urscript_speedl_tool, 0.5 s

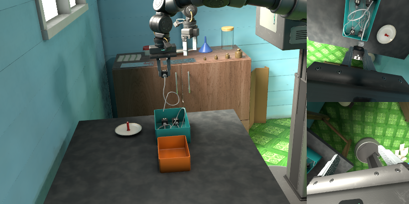R 161 432 1716, 0 100 0, 48 0 88, 110. L 14 436 1375, 1 100 0, -100 1 -1, 27. Base. Camera 685, -3 38 92, 100 8 0

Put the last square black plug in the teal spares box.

speedl(in_tool([0.000, 0.000, 0.000, 0.00, 0.00, 0.00]), a=5) # right
rq_move(0) # right
speedl(in_tool([0.011, 0.014, 0.207, -0.02, -0.01, 0.00]), a=5) # left
rq_move(255) # left
set_base([0.000, 0.000, 0.000])
